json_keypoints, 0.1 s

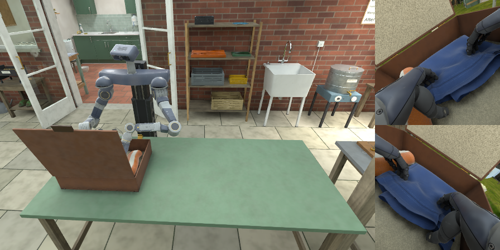R 485 -196 827, 6 19 -98, 98 17 10, 78, tips 15 2 124, 21 96 125, 4 92 125, -13 93 122, -27 92 108. L 482 -24 826, 7 -19 -98, -99 13 -10, 77, tips 15 -2 124, 21 -95 124, 4 -94 125, -13 -92 121, -27 -92 108. Base. Camera 1488 544 1744, -85 -8 -52, -8 100 -2
{"right": {"points": [476.9, -218.5, 944.3, 436.7, -204.1, 822.1, 532.3, -187.4, 831.5], "thumb": [14.6, 1.7, 124.2], "index": [21.3, 96.1, 125.2], "middle": [4.0, 92.5, 125.4], "ring": [-12.6, 92.7, 122.0], "little": [-27.1, 92.4, 108.1]}, "left": {"points": [473.1, -0.5, 943.5, 433.7, -17.0, 821.2, 529.6, -30.1, 830.8], "thumb": [14.6, -2.2, 124.1], "index": [21.1, -95.2, 124.4], "middle": [3.9, -93.8, 125.1], "ring": [-12.6, -92.4, 121.4], "little": [-27.1, -92.0, 108.2]}, "base": [0.0, 0.0, 0.000]}

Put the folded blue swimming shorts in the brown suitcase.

{"right": {"points": [474.9, -218.5, 944.7, 430.0, -204.6, 822.6, 532.7, -186.7, 831.7], "thumb": [14.6, -1.8, 124.2], "index": [21.3, 99.5, 125.2], "middle": [4.0, 96.5, 125.4], "ring": [-12.6, 96.7, 122.0], "little": [-27.4, 96.7, 106.3]}, "left": {"points": [471.0, -0.5, 944.0, 427.5, -16.4, 821.9, 529.3, -30.4, 831.0], "thumb": [14.6, 1.3, 124.1], "index": [21.1, -95.9, 125.5], "middle": [3.9, -98.5, 125.1], "ring": [-12.6, -95.8, 121.4], "little": [-27.4, -96.6, 106.4]}, "base": [0.1, 0.0, 0.000]}
